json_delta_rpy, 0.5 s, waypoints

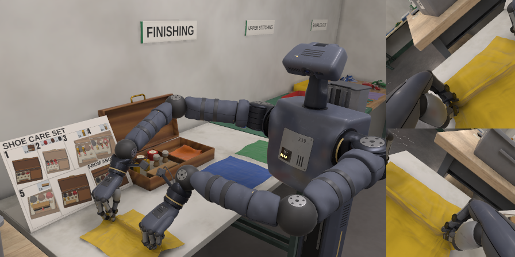R 672 -240 37, -3 8 -100, 93 36 0, 0, tips 15 39 124, 24 46 124, 6 47 125, -10 43 56, -22 41 51. L 621 -50 38, 2 -8 -100, -99 -16 0, 0, tips 16 -33 123, 23 -46 124, 6 -43 123, -10 -43 56, -21 -41 51. Base. Camera 980 699 680, -52 -79 -33, -84 54 3

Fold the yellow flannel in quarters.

{"right": {"position": {"x": 0.0, "y": 0.0, "z": 50.0}, "rotation": {"roll": 0.7, "pitch": -1.5, "yaw": 0.0}, "thumb": {"thumb_x": 5.3, "thumb_y": 37.3, "thumb_z": -20.8}, "index": {"index_x": -7.5, "index_y": -16.5, "index_z": -8.5}, "middle": {"middle_x": -1.9, "middle_y": -17.2, "middle_z": -11.2}, "ring": {"ring_x": -0.3, "ring_y": -0.5, "ring_z": 0.0}, "little": {"little_x": 0.4, "little_y": 0.0, "little_z": 0.0}}, "left": {"position": {"x": 0.0, "y": 0.0, "z": 50.0}, "rotation": {"roll": 0.5, "pitch": -1.3, "yaw": 0.0}, "thumb": {"thumb_x": 3.7, "thumb_y": -31.5, "thumb_z": -14.5}, "index": {"index_x": -6.1, "index_y": 16.3, "index_z": -9.1}, "middle": {"middle_x": -2.4, "middle_y": 13.4, "middle_z": -9.0}, "ring": {"ring_x": 0.0, "ring_y": 0.6, "ring_z": 0.3}, "little": {"little_x": 0.7, "little_y": 0.9, "little_z": 1.0}}}
